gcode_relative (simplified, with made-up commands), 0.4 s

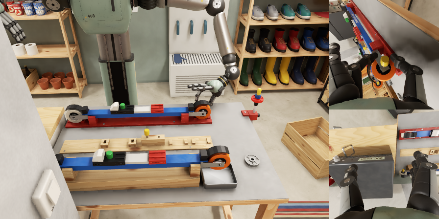R 503 -317 450, 0 0 -100, 0 100 0, 126, tips 0 -75 145, 23 74 147, 0 74 147, -23 74 147. L 409 481 52, 45 -77 -46, 6 53 -84, 28, tips 0 24 145, 23 -97 133, 0 -22 146, -23 -95 136. Base. Camera 1441 266 768, -81 3 -59, 4 100 -2

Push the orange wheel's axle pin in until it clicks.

T1 G91 G1 X-0.3 Y0.0 Z0.1
T2 G91 G1 X-15.7 Y0.3 Z-0.1 A0.0 B0.0 C0.0 S13.9
T2 M100 (thumb) 0.0 -7.2 0.1
T2 M100 (middle) 0.0 7.4 0.0
